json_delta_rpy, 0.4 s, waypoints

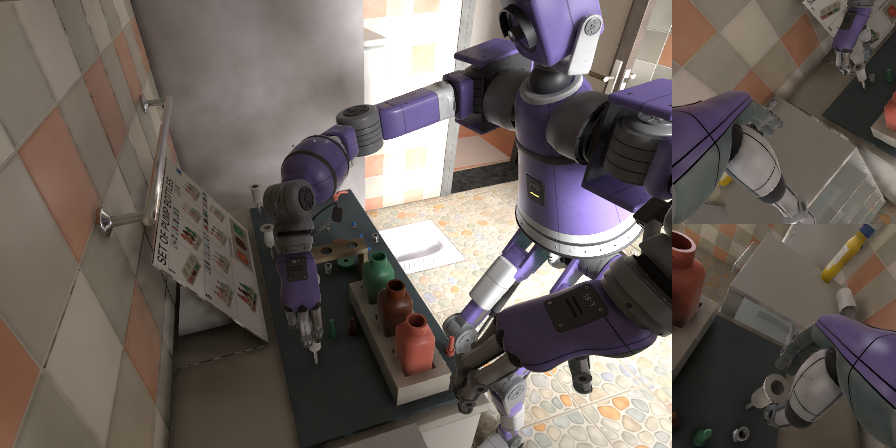R 614 73 940, 0 0 -100, 30 95 0, 45, tips 15 17 124, 24 76 125, 7 77 125, -10 40 66. L 492 393 1123, 0 0 -100, -89 46 0, 96, tips 15 12 123, 21 -106 124, 4 -106 125, -13 -107 122. Base. Camera 744 548 1497, -30 -76 -57, -92 40 -5

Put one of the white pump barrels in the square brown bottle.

{"right": {"position": {"x": 0.0, "y": 0.0, "z": -20.0}, "rotation": {"roll": 0.0, "pitch": -0.1, "yaw": 0.1}, "grip": 0.47, "thumb": {"thumb_x": -0.1, "thumb_y": 0.1, "thumb_z": 0.0}, "index": {"index_x": 0.0, "index_y": 0.1, "index_z": 0.0}, "middle": {"middle_x": 0.0, "middle_y": 0.1, "middle_z": 0.0}, "ring": {"ring_x": 0.0, "ring_y": 0.2, "ring_z": -0.7}}, "left": {"position": {"x": -0.2, "y": 0.6, "z": -0.6}}, "base": {"forward": -0.5, "left": -0.3, "turn_left": 0.0}}
